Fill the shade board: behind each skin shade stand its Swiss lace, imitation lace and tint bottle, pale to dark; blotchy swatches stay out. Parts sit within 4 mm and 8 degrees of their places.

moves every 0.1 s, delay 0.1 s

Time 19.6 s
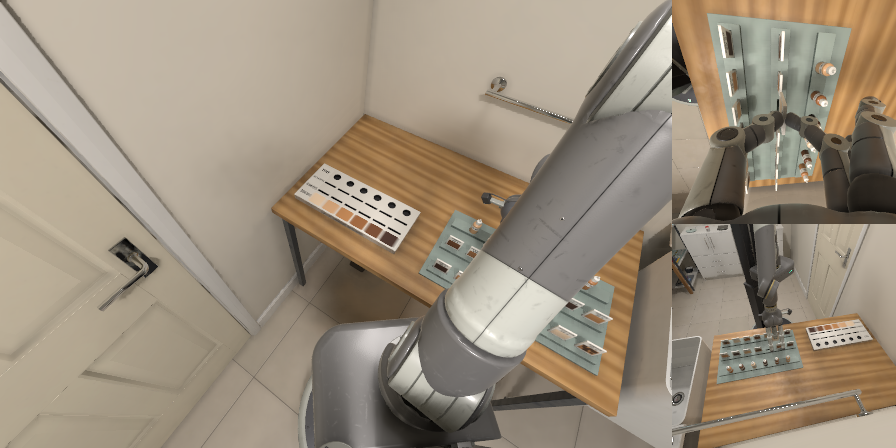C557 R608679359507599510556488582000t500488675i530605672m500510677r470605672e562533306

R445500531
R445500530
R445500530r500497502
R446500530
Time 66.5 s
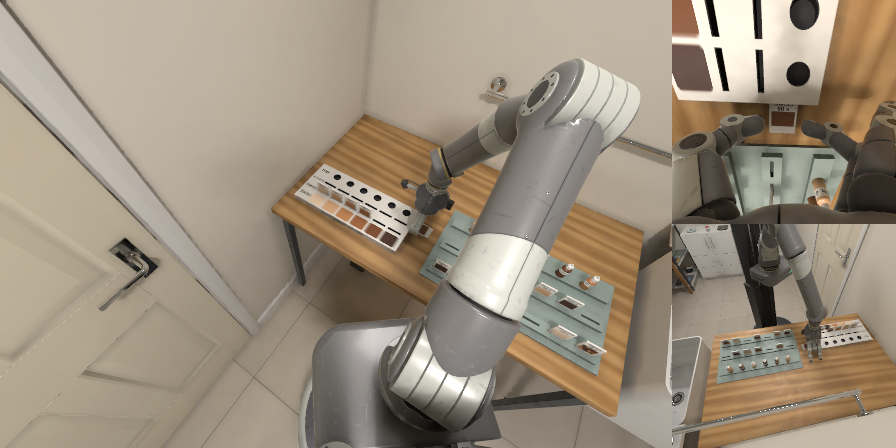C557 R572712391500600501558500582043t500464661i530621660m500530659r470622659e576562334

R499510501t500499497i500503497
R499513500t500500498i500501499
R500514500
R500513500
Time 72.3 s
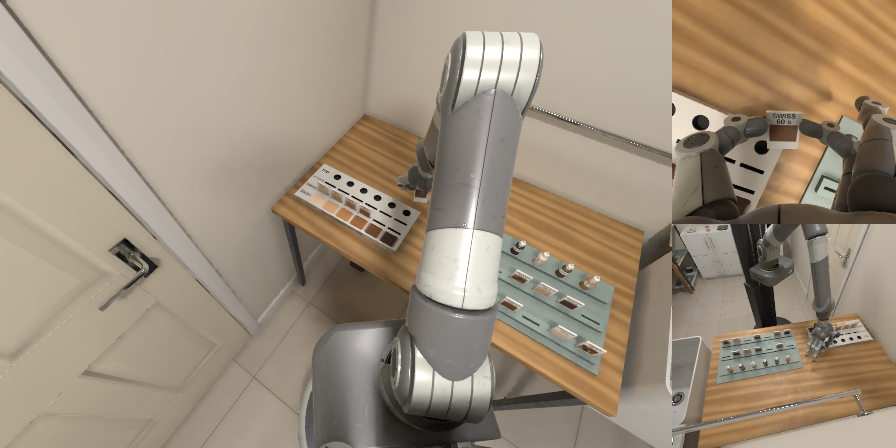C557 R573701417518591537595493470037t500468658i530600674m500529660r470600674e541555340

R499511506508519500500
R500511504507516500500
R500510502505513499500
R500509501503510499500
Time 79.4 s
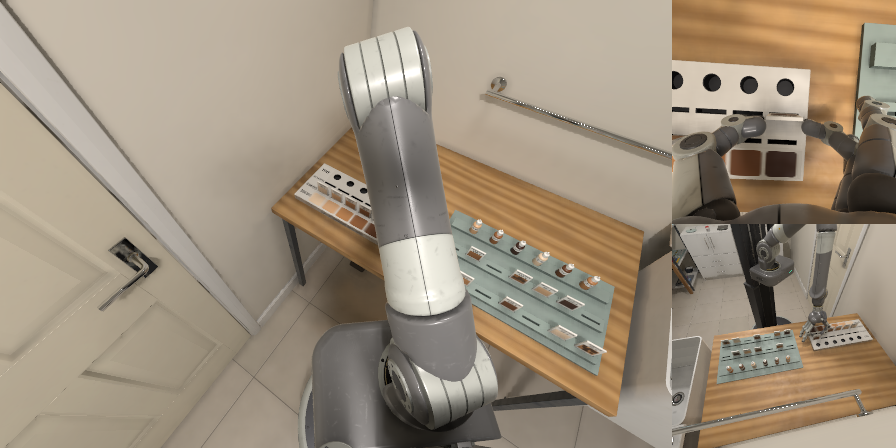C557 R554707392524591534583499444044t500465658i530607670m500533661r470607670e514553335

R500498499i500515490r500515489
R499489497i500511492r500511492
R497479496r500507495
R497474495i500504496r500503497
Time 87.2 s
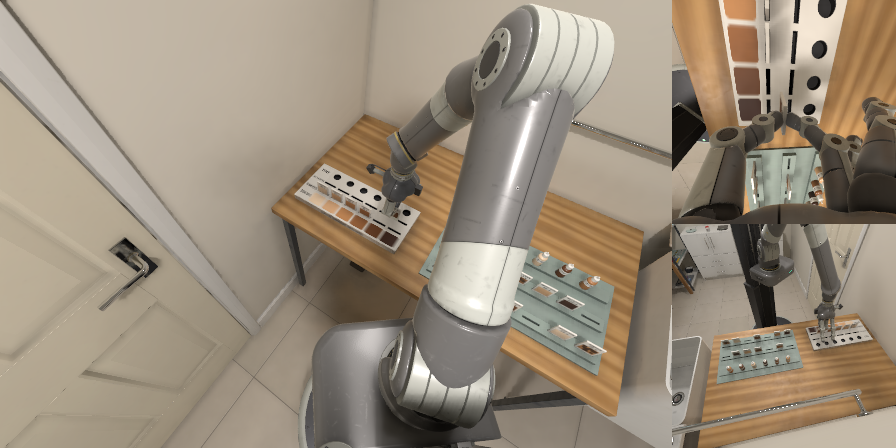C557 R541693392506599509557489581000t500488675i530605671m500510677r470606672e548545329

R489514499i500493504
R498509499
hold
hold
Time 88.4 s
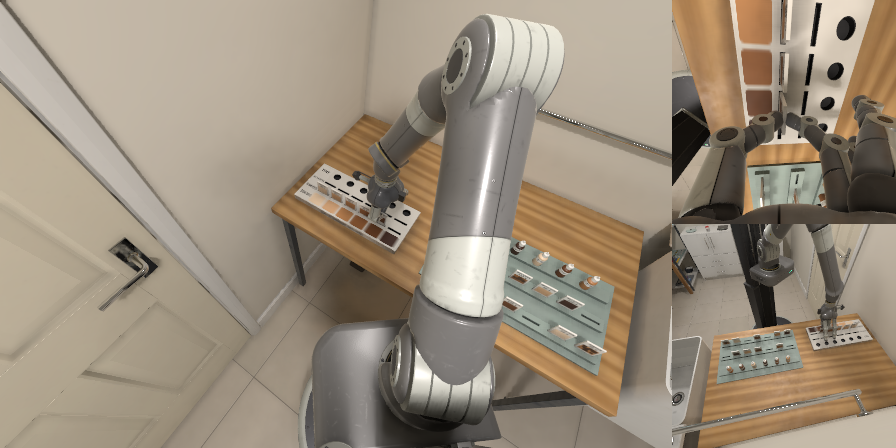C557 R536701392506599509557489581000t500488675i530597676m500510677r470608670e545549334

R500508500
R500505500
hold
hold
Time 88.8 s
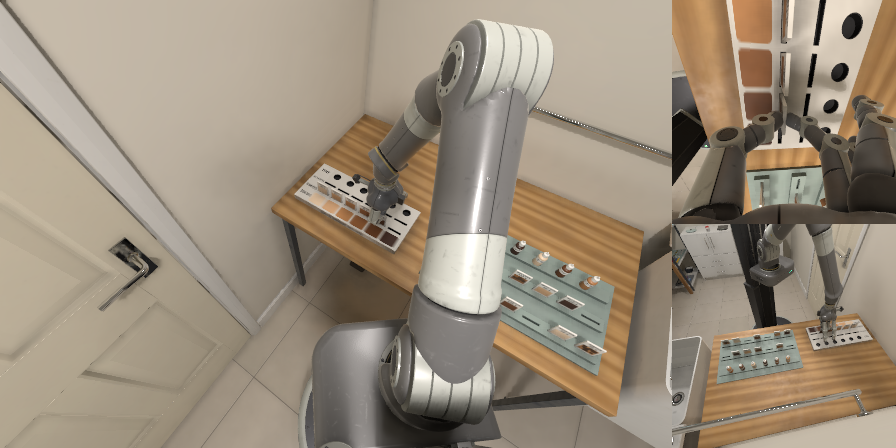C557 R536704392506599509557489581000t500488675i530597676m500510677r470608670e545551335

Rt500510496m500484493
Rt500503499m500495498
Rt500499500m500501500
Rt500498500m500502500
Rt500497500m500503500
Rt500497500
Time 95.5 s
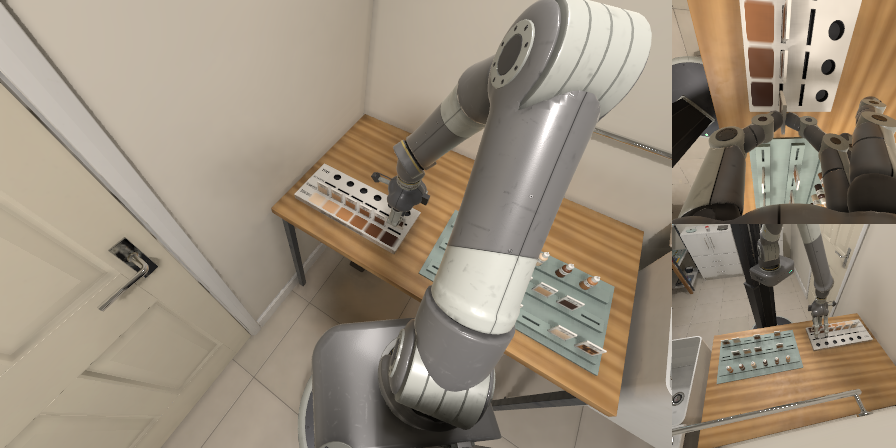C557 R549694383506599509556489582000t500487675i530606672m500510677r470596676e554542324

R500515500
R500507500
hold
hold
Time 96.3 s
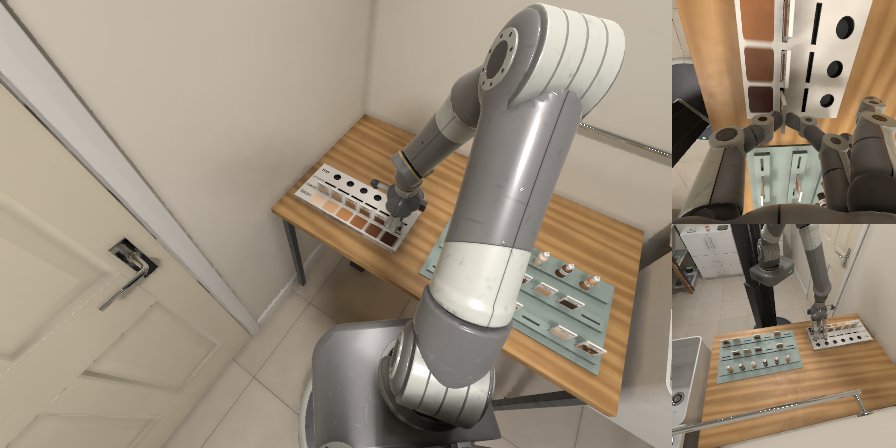C557 R549698383506599510556488582000t500487675i530606672m500510677r470596676e554544327

R500504502
R500504501
R500506500
R500508500
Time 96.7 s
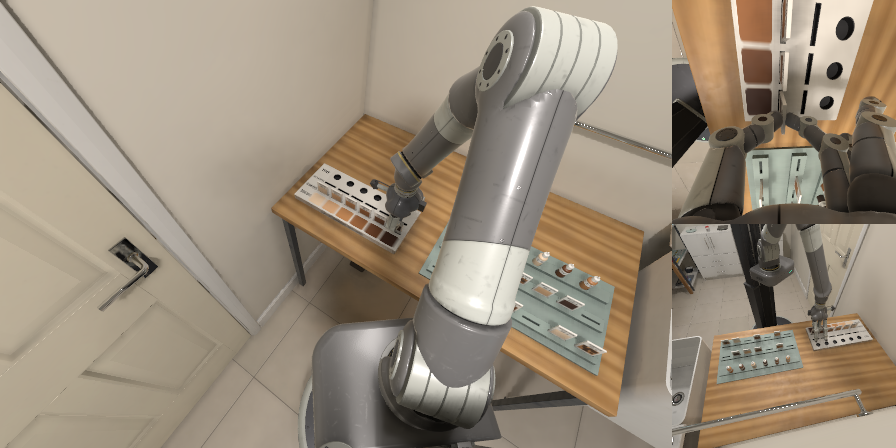C557 R549700384506599510556488582000t500487675i530606672m500510677r470596676e553546329

R500509500
R500508500
R500505500
hold
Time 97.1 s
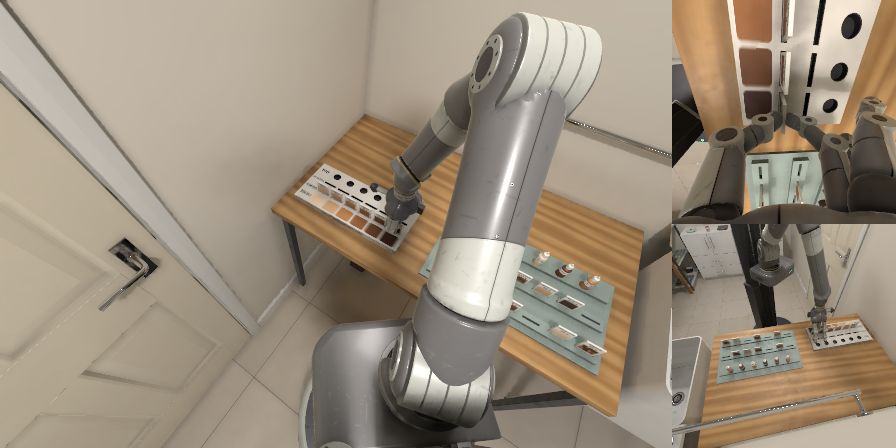C557 R549703384506599510556488582000t500487675i530606672m500510677r470596676e553548331

hold
Rt500510496i500502499m500485493r500499500
Rt500503499i500501500m500495498
Rt500499500m500501500r500501500
Rt500498500m500502500r500501500
Rt500496500m500503500
hold
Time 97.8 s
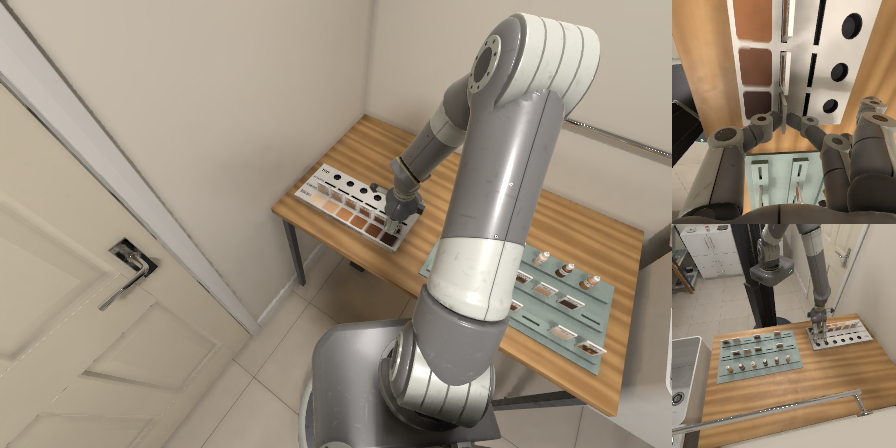C557 R549703384506599510556488582004t500485675i530605672m500512678r470596676e553547331

hold
Ri500508494m500502500r500512494
R500498500i500507495m500502500r500517490
R500489500t500499500i500514490r500516490
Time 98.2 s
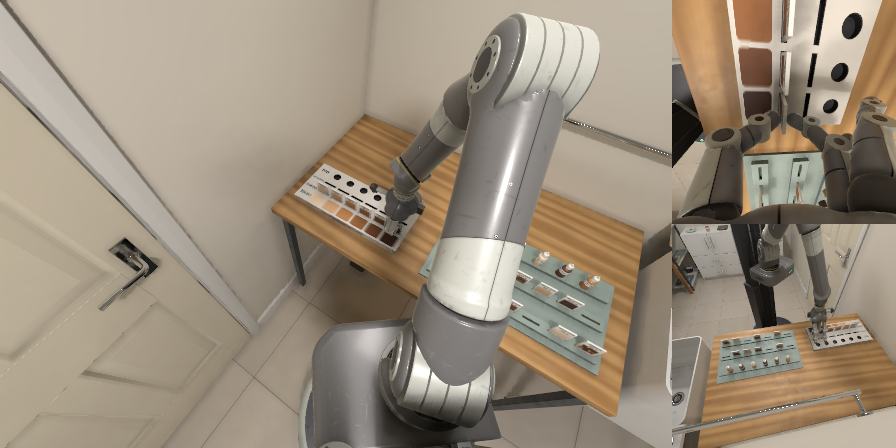C557 R549703384506599510556488582008t500483675i530607671m500515678r470605672e553547331

R503481497i500512491r500513491
R518481485m500501500r500513490
R535487472r500511491
R545493464i500505496
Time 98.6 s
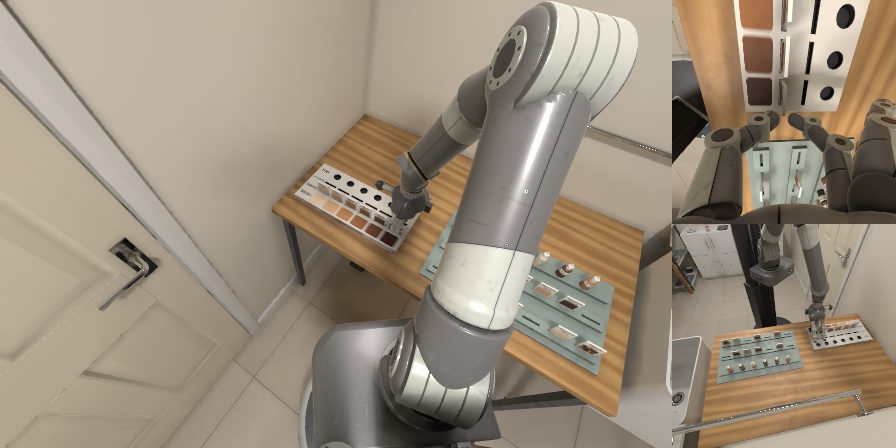C557 R557696377507599510556488582010t500482675i530616665m500516678r470621660e557541322

R547497461
R548499461499501500500i500505496
R549499461i500505496r500501499
R549500461i500505495
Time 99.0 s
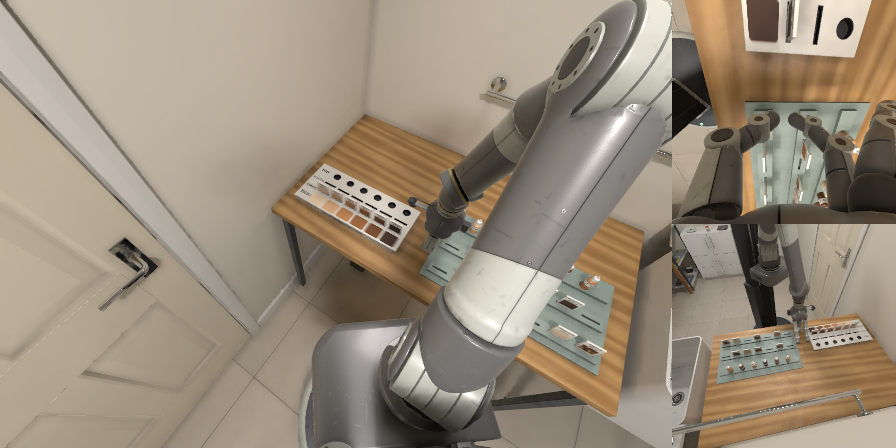C557 R578695360506599510557488582010t500482675i530621661m500516678r470624657e568537310

R548500460
R547500461i500504496e531499468
R548500461e531501466
R549501461e527502466
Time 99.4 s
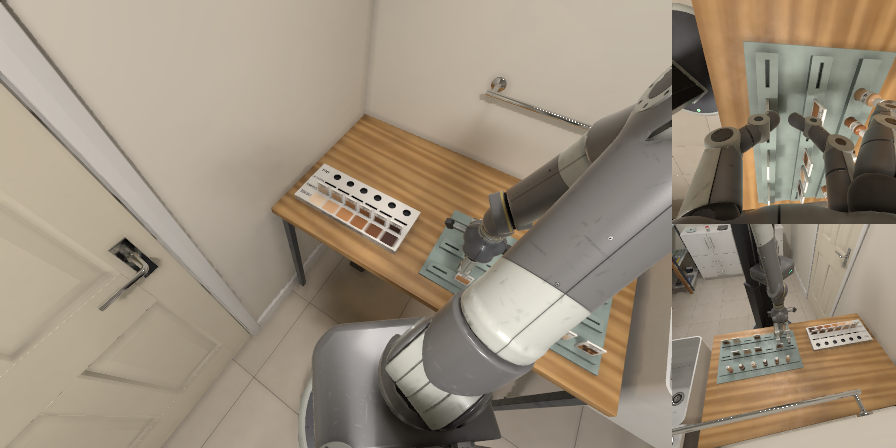C557 R599695343506599510557488582010t500482675i530621661m500516678r470625657e581537296

R548500461e525504465
R548500461
R549501461i500505496
R548501460
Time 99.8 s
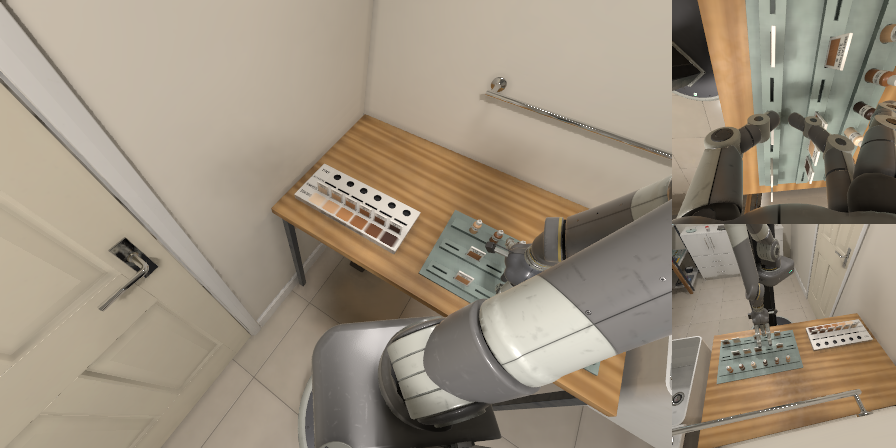C557 R620696325506599509557489582010t500482675i530622660m500516678r470625657e592539280

R548501461
R548501461i500501499
R546502462
R541502467e511510479
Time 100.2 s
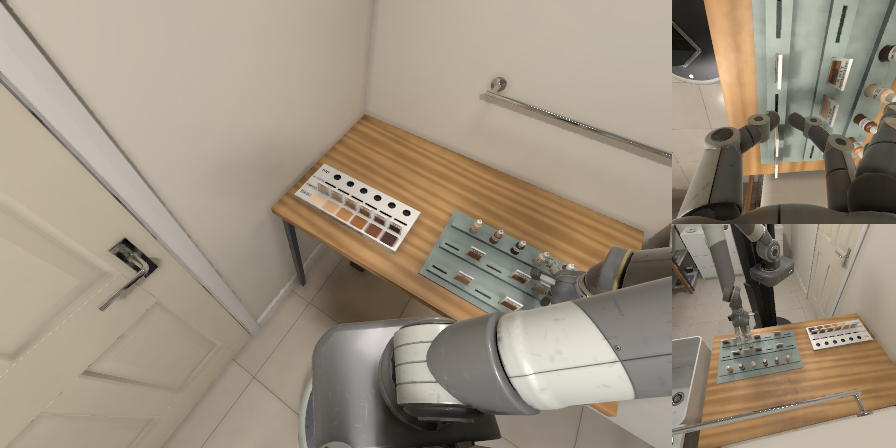C557 R641696308506599510557489582010t500482675i530625656m500516678r470625657e600544263

R533502473e507507491
R522504482e505505499
R513505489e504504504
R506503496e502502505
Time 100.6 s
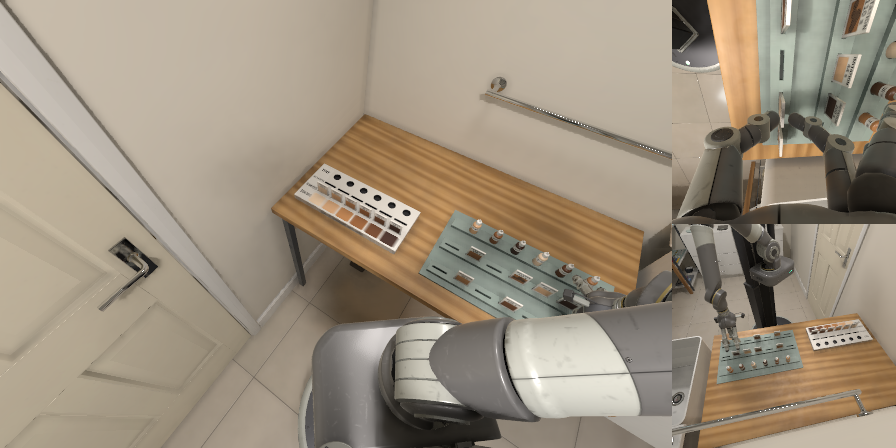C557 R652698299506599510557489582010t500482675i530625656m500516678r470625657e602547261

R501501499
hold
hold
R500506501
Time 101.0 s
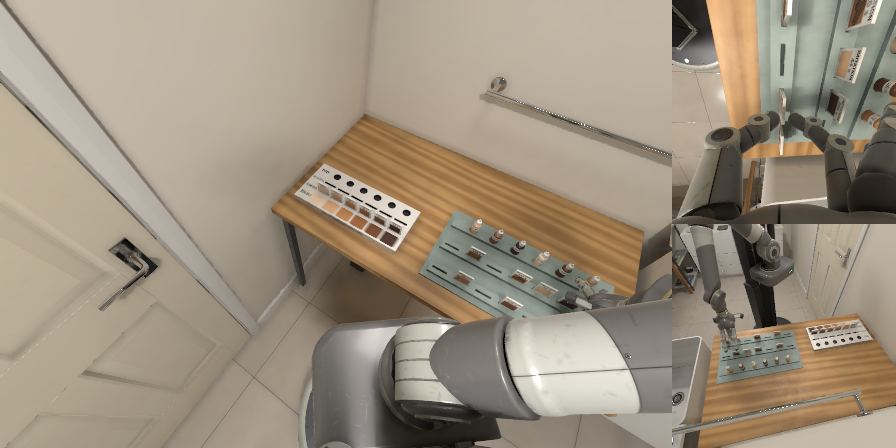C557 R652698299507599509557489581010t500482675i530625656m500516678r470625657e603547261

R500512502
R500514501
R500512500
R500507500
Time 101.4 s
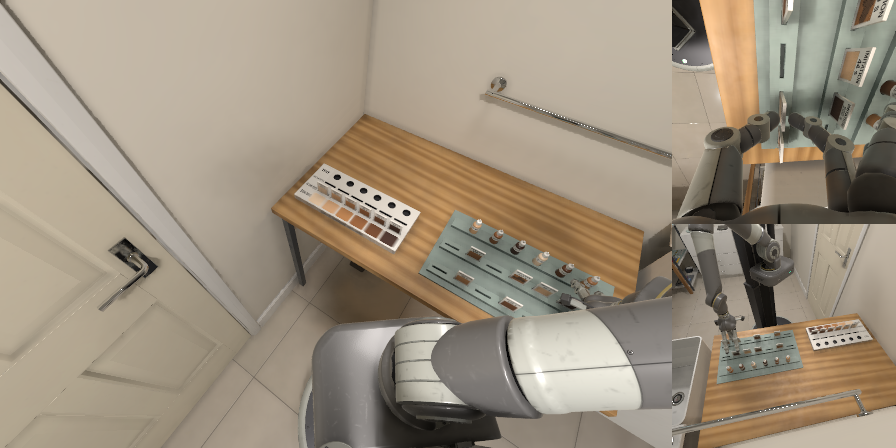C557 R652704299506599509557489581010t500482675i530625656m500516678r470625657e606550263

R500502500
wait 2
Rt500504500m500496500
hold
Rm500496500
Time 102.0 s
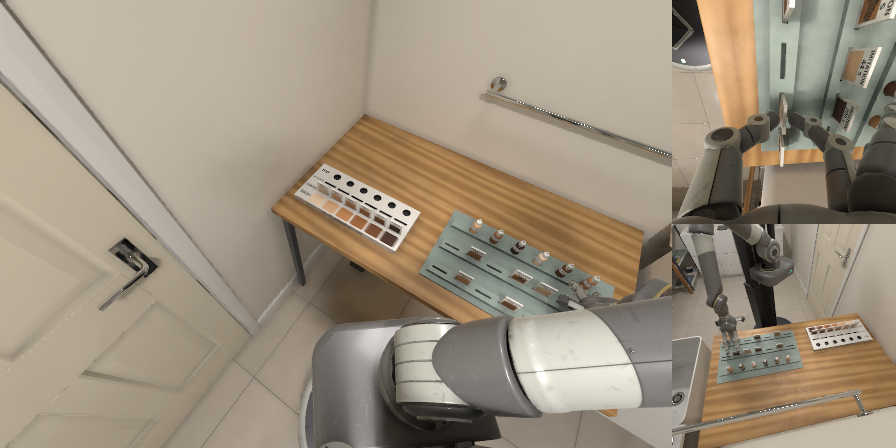C557 R652704299507599509557489581008t500483675i530625656m500515678r470625657e606551263

Rt500504500m500495500
Rt500504500m500495500
Rt500499500m500499499
Rt500504498i500497503m500492496r500497503
Rt500509496i500493506m500484492r500493506
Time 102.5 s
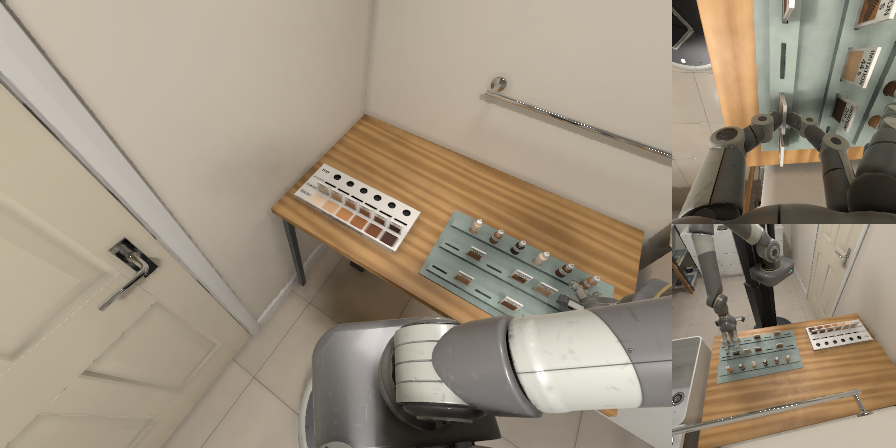C557 R652704299507599509557489581002t500486676i530625657m500512678r470625657e606550263

Rt500513494i500493506m500479490r500493506
Rt500513494i500492506m500481491r500492506
R500495500t500513494i500492506m500481491r500492506
R499487500i500492506r500492506
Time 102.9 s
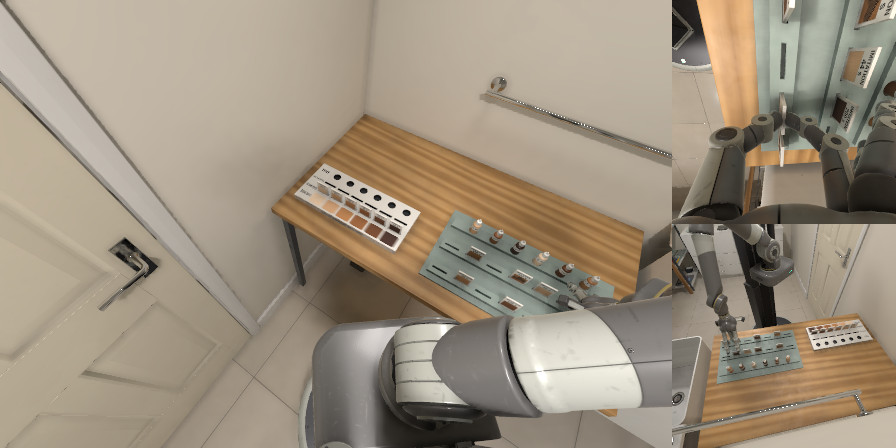C557 R652704299507599509557489581000t500487675i530617664m500510677r470617664e606550263

R494476505i500492505r500492505
R485467513i500492505r500492505
R473466522i500492505r500492505
R463470531i500492505r500492505
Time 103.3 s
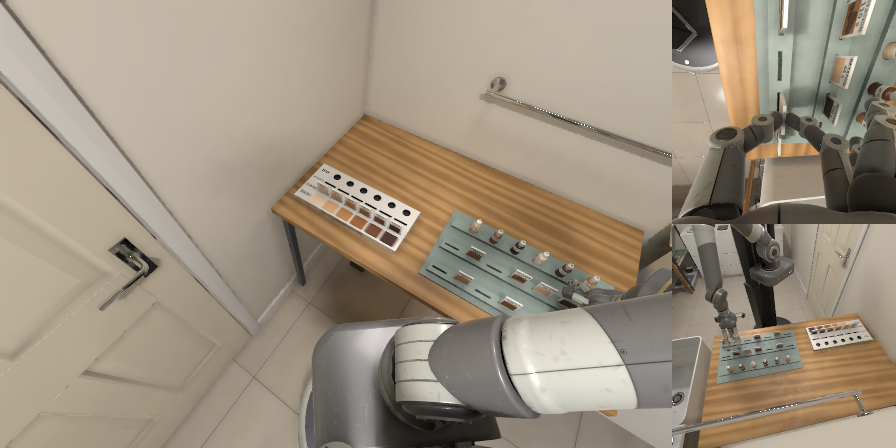C557 R648692303507599509557488581000t500487675i530607670m500510677r470607670e595541265

R457478537i500492504r500492505
R454486539
R453492540
R453497540i500496502r500499500
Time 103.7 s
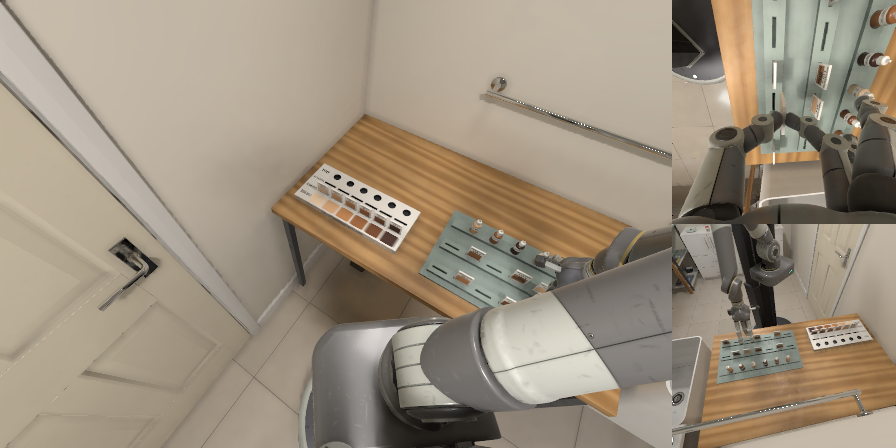C557 R629684319507599509557488581000t500487675i530598675m500510677r470599675e583533275

R452499541500499501500
R452500540
R453500540r500498501e485498524
R452500540e486499524
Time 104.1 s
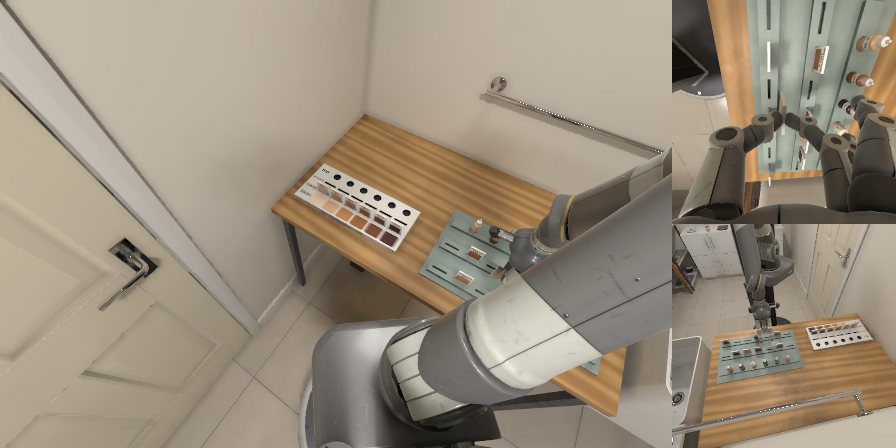C557 R608683337507599509557489582000t500487675i530595676m500510677r470598675e575531287

R453500540e484500525
R453500540e483502526
R452500540e483503526
R452500540e483504526
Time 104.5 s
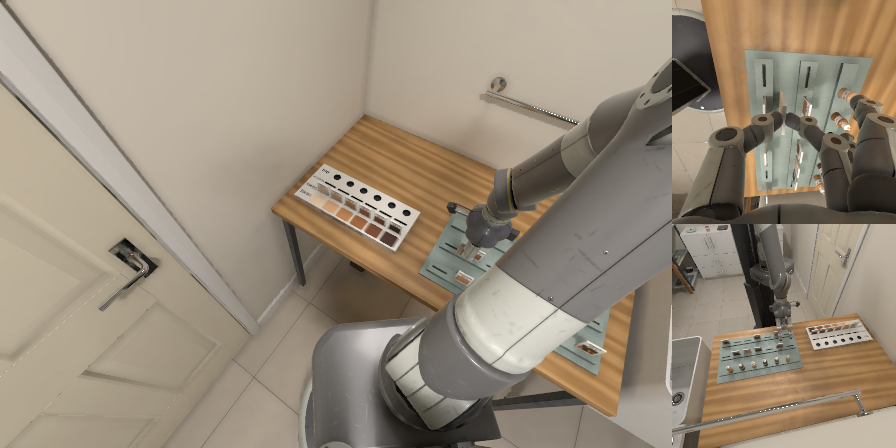C557 R587683355507599509556489582000t500487675i530595677m500510677r470596676e567531299

R453500541e483506526
R453500540e483507525
R453500540e484508525
R453500540e483509526
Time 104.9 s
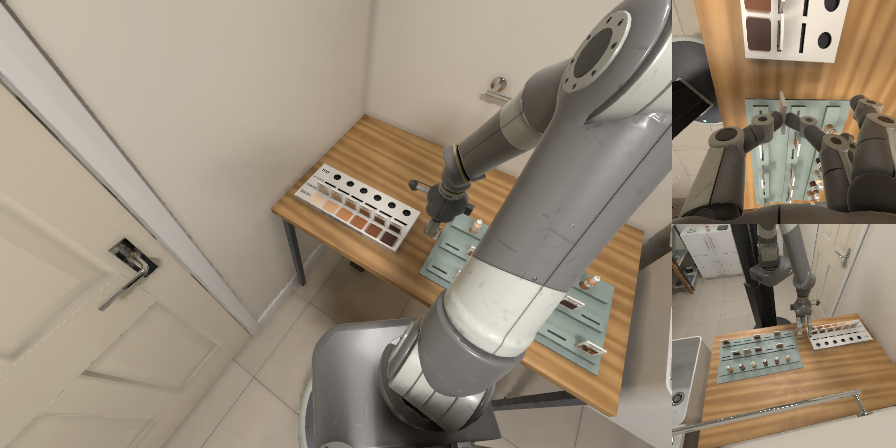C557 R566683373506599509557489582000t500487675i530595677m500510677r470596676e559535311

R452500540e483511527
R452500540
R453501540
R453502540
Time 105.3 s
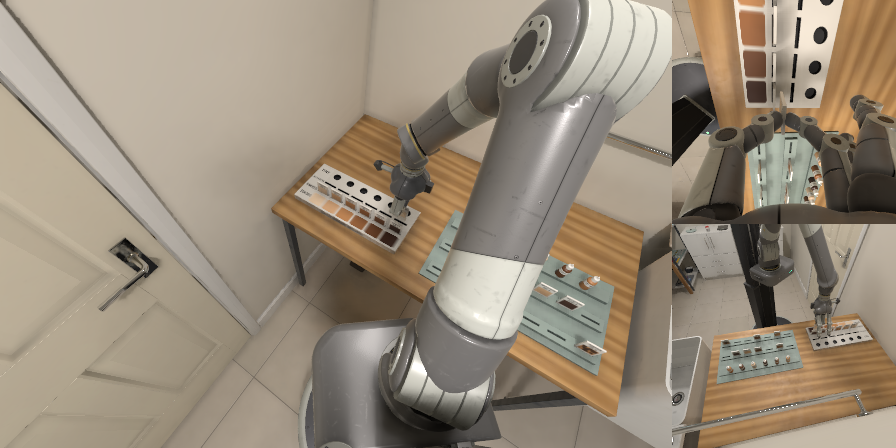C557 R545684391506599508557489582000t500487675i530595677m500510677r470596676e551541323

R452503540
R452504540
R453506540
R454507540
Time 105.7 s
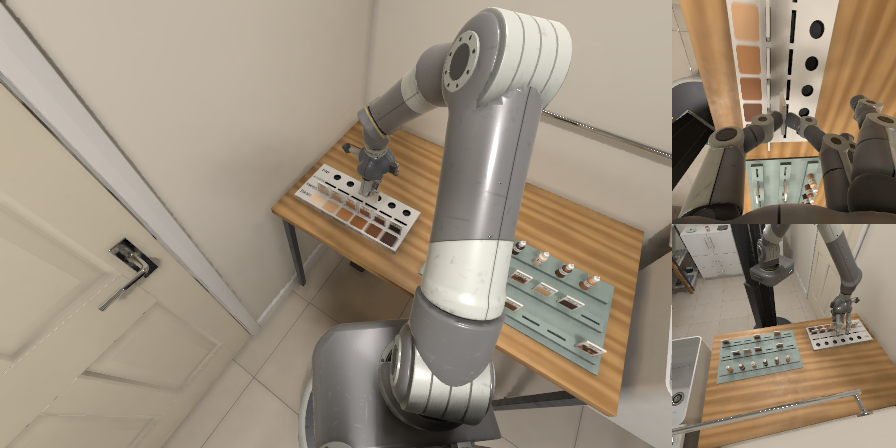C557 R524685409506599508556490582000t500487675i530595677m500510677r470596676e541551336

R454509539e478531527
R455512538
R459515535
R466518529
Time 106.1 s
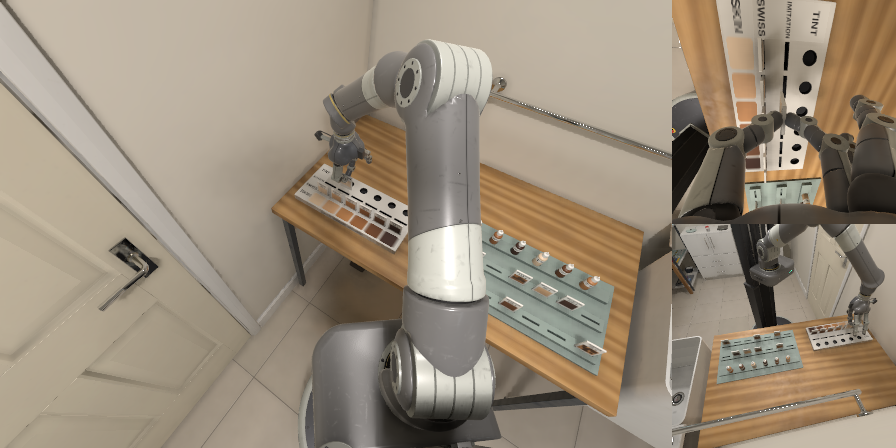C557 R503690426506599508557490582000t500487675i530595677m500510677r470596676e530566348

R477518520
R488517511
R496512505
hold
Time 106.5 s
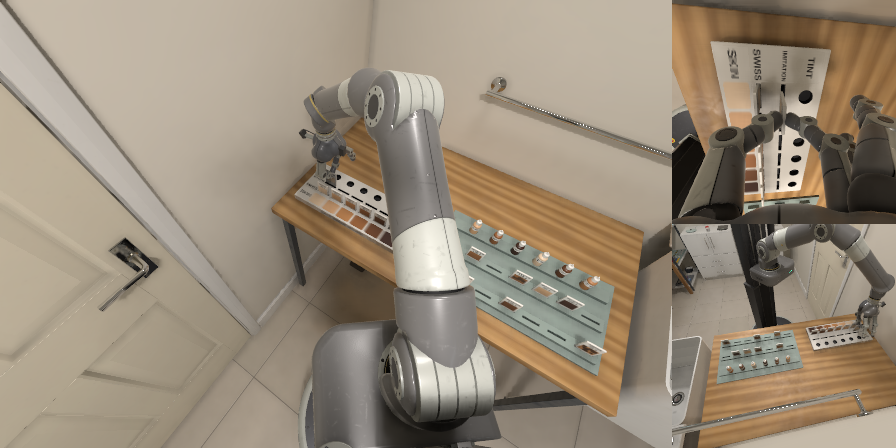C557 R494698434507599508556490582000t500487675i530595677m500510677r470596676e525576352

hold
R501499500501500500500
hold
hold
